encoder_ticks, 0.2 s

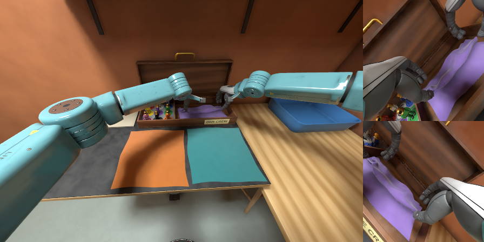R joints 116 42 -119 85 -113 33 -131, 689 -234 65, 18 4 -98, 96 21 19, 31, tips 15 24 124, 21 70 125, 4 70 126. L joints 96 1 -87 61 44 -61 60, 686 -56 65, 18 -3 -98, -96 19 -19, 31, tips 15 -24 124, 21 -70 125, 4 -70 125. Torso joints 227. Base. Head -3 43. Camera 185 -4 426, 73 -4 -68, -5 -100 0
3369,2524,699,3012,764,2425,561,31,15,24,124,21,70,125,4,70,126,3145,2054,1057,2745,2553,1351,2727,31,15,-24,124,21,-70,125,4,-70,125,227,0,0,2048,2015,2537

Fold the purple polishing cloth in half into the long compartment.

3396,2504,704,2969,896,2470,448,32,15,23,125,21,70,125,4,70,126,3168,2035,1085,2693,2621,1325,2657,32,15,-23,125,21,-71,126,4,-70,126,227,0,0,2048,2015,2535
